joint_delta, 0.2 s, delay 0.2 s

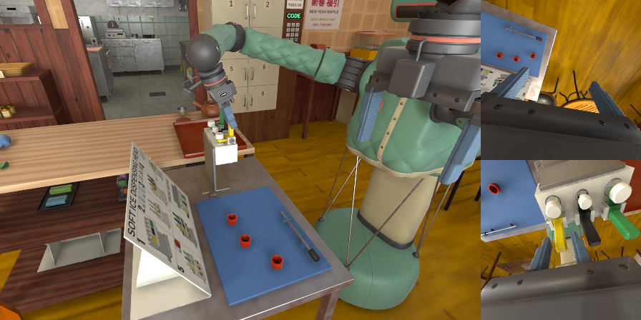R joints 108 36 -99 99 -57 96 -111, 713 -95 239, -34 3 -94, -10 -99 1, 36. L joints 135 62 -115 108 114 -98 44, 674 389 366, 0 0 -100, 0 100 0, 110. Torso joints 446. Base. Camera 993 564 519, -37 -78 -50, -91 42 1

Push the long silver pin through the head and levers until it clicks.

R506498505493506511499499 L497502501506495505494460 B500500500
